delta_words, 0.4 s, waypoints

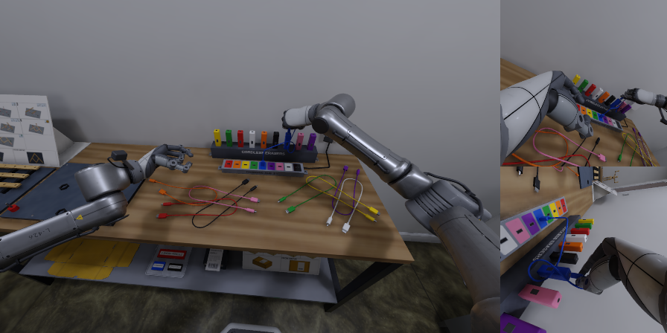R 164 387 667, 5 67 74, -100 -2 8, 0, tips 17 40 134, 17 61 136, 7 48 67, -11 47 60. L -185 374 442, 92 34 17, 18 0 -98, 15, tips 16 -29 122, 18 -73 124, 7 -47 80, -11 -43 71. Base. Head 4 42. Camera 555, 0 67 74, 100 0 0

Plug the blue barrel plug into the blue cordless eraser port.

R right 1 down 15 away 1 tipaway 0t504532485i507466483m500500500r500499500 L away 1 open 1t500500500i500500500m500500500r500500500 B500500500 E500500
